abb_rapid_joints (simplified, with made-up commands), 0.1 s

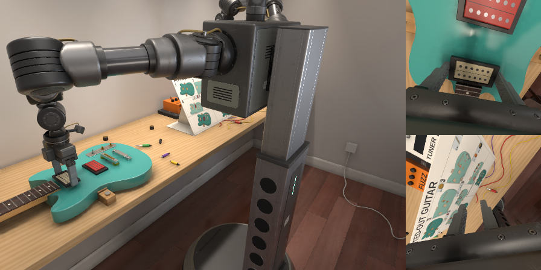R joints 138 52 -124 130 -76 25 -149, 400 -350 310, 0 0 -100, -74 -67 0, 28. L joints 99 76 -123 104 -66 -4 27, 385 546 68, 0 0 -100, -100 -1 0, 87. Torso joints 744. Base. Camera -387 849 560, 54 -72 -43, -79 -61 3
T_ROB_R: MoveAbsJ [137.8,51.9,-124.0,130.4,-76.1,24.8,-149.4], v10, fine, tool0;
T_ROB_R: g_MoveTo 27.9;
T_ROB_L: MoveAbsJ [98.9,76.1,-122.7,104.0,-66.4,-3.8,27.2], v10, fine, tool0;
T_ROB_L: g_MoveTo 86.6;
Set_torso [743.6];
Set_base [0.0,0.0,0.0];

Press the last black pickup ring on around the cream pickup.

T_ROB_L: MoveAbsJ [97.5,75.7,-123.0,103.4,-64.8,-4.1,26.9], v60, fine, tool0;
T_ROB_L: g_MoveTo 77.7;
